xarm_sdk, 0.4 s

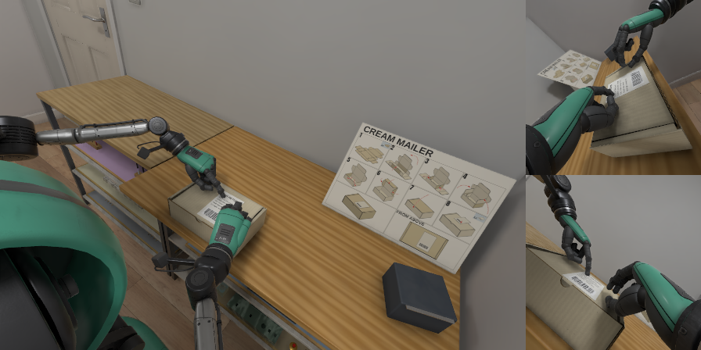R 435 -91 852, 69 29 -66, 60 27 75, 11, tips 16 36 123, 24 62 125, 6 62 125, -10 40 66, -21 39 59. L 483 59 826, 8 -26 -96, -30 91 -27, 0, tips 33 -78 95, 28 -110 122, 5 -40 64, -10 -37 58, -22 -37 55. Base. Camera 96 -361 1354, 67 41 -62, 60 -79 14
right.set_servo_cartesian([434.9, -90.6, 851.9, 131.4, 0.6, 113.5])
right.set_gripper_position(96)
right.move_thumb(15.7, 36.1, 123.4)
right.move_index(23.7, 61.8, 125.0)
right.move_middle(5.9, 62.2, 125.1)
right.move_ring(-9.7, 40.4, 65.9)
right.move_little(-21.4, 39.2, 59.5)
left.set_servo_cartesian([483.2, 59.4, 825.6, -164.2, -0.1, -161.7])
left.set_gripper_position(0)
left.move_thumb(32.7, -77.8, 94.5)
left.move_index(28.4, -109.7, 121.7)
left.move_middle(5.3, -40.0, 64.2)
left.move_ring(-9.5, -37.4, 58.3)
left.move_little(-21.5, -37.1, 54.9)
base.move(0.0, 0.0, 0.0)

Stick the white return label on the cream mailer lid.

right.set_servo_cartesian([434.2, -90.6, 841.7, 132.1, 0.6, 113.4])
right.set_gripper_position(413)
right.move_thumb(14.7, 0.7, 125.4)
right.move_index(23.7, 61.3, 125.7)
right.move_middle(5.9, 61.8, 125.2)
right.move_ring(-9.8, 40.1, 66.2)
right.move_little(-21.7, 39.4, 58.9)
left.set_servo_cartesian([415.4, 59.1, 819.7, -165.2, -0.2, -161.7])
left.move_thumb(32.7, -77.6, 94.7)
left.move_index(25.4, -103.7, 123.6)
left.move_middle(5.3, -39.6, 64.8)
left.move_ring(-9.6, -37.5, 58.2)
left.move_little(-21.5, -37.1, 55.2)
base.move(-0.1, 0.0, 0.0)
